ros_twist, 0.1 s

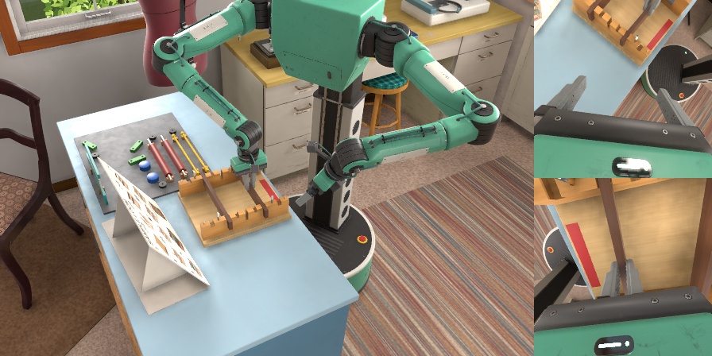R 496 -18 81, -1 1 -100, 85 -53 -2, 11. L 562 245 237, -2 -53 -85, -100 4 1, 110. Base. Camera 1602 760 1267, -64 -41 -65, -54 84 0

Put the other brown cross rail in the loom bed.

right_twist: {linear: {x: 0.000, y: 0.000, z: 0.000}, angular: {x: -0.03, y: 0.00, z: 0.00}}
right_gripper: {position: 0.022}
left_twist: {linear: {x: 0.000, y: 0.000, z: 0.000}, angular: {x: 0.00, y: 0.00, z: 0.00}}
left_gripper: {position: 0.110}
cmd_vel: {linear: {x: 0.000, y: 0.000}, angular: {z: 0.00}}
